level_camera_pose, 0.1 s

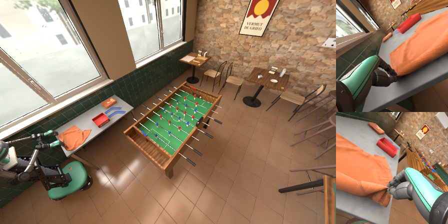R -1470 1312 669, 14 98 16, 63 -21 75, 0, tips 16 41 124, 23 53 127, 3 48 126, -13 47 121, -28 49 109. L -1767 1394 880, 23 94 26, -60 35 -72, 0, tips 15 -38 126, 22 -52 126, 9 -52 126, -13 -47 121, -28 -49 109. Base. Camera 1436, -4 74 67, 100 6 0
R132828417514598516563479575000t500500500i500500500m500500500r500500500l500500500 L058849470523594526440535428000t500500500i500500500m500500500r500500500l500500500 B500500500

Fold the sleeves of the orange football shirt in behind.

R135828421514598516561479576000t505540476i495473486m503487492 L058848470523593527440536428000t506454474i497526487m496514493
